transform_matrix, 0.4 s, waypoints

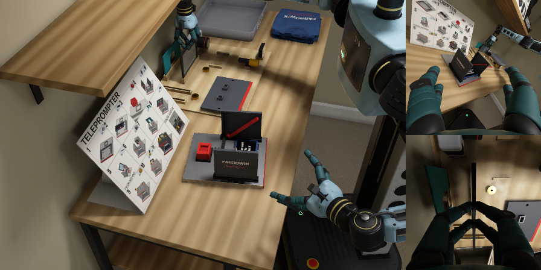R 576 -473 141, -1 0 -100, -93 37 1, 0, tips 19 -7 130, 19 9 131, -19 8 131, -19 -7 130. L 313 292 214, 48 -85 -20, -68 -51 53, 112, tips 19 66 131, 19 -66 131, -19 -66 131, -19 66 131. Base. Camera 521 958 1024, 1 -72 -69, -100 3 -5
right matrix: -0.368 -0.930 -0.008 0.576 -0.930 0.368 -0.001 -0.473 0.004 0.007 -1.000 0.141; gripper: 0.000; thumb: 0.019 -0.007 0.130; index: 0.019 0.009 0.131; middle: -0.019 0.008 0.131; ring: -0.019 -0.007 0.130
left matrix: 0.554 -0.677 0.484 0.313 0.121 -0.510 -0.852 0.292 0.824 0.531 -0.201 0.214; gripper: 0.112; thumb: 0.019 0.066 0.131; index: 0.019 -0.066 0.131; middle: -0.019 -0.066 0.131; ring: -0.019 0.066 0.131
base: 0.000 0.000 0.000

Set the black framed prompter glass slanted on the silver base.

right matrix: -0.370 -0.929 -0.007 0.576 -0.929 0.370 -0.001 -0.473 0.004 0.006 -1.000 0.178; thumb: 0.019 0.021 0.111; index: 0.019 -0.032 0.097; middle: -0.019 -0.031 0.098; ring: -0.019 0.032 0.099
left matrix: 0.554 -0.677 0.484 0.313 0.121 -0.510 -0.852 0.292 0.824 0.530 -0.201 0.214
